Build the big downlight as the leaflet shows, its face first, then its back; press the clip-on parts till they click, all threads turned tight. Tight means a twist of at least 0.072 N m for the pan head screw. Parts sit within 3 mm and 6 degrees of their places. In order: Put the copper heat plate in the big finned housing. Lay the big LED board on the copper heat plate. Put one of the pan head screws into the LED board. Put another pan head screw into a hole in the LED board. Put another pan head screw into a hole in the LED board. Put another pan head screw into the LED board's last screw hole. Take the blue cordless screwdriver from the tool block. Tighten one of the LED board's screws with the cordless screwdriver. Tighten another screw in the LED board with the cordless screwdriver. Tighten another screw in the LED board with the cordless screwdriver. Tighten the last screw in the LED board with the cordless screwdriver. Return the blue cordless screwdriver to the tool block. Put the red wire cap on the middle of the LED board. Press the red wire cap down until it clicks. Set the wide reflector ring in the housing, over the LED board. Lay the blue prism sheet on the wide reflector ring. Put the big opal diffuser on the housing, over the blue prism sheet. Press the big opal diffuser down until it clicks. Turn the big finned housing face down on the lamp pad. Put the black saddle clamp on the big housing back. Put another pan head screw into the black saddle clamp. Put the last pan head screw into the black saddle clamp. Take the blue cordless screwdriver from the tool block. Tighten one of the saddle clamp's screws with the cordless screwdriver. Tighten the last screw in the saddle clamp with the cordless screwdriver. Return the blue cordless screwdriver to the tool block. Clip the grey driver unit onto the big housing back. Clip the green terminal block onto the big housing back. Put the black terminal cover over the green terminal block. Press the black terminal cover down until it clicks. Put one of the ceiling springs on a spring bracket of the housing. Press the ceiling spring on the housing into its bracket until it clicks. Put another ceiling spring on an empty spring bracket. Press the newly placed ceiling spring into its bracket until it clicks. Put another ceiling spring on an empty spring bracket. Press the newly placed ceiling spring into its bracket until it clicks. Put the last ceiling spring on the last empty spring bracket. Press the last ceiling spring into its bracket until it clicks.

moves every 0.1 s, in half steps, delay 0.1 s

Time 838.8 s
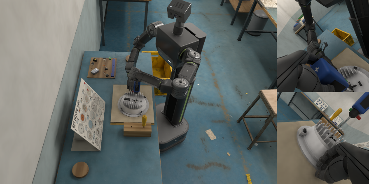C546 R503843576501597474506474404006t513530605i520549605m505549605r491534556l482533550e515799682 L508786542504600498502498400036t514485604i521436605m505436605r491464547l482465543e568733483

Rm500501500 L503514500
L501514499
Lt502468489
Rm500500501
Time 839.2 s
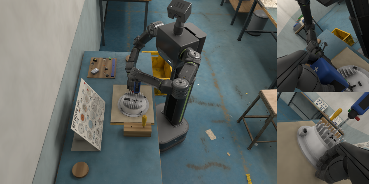C546 R503844577501597474506474404006t512531604i520549605m505549605r491534556l482533550e515799681 L509786542503600498502498400036t514484604i521436605m505436604r491464547l482465543e568734483

L501510499
hold
hold
hold
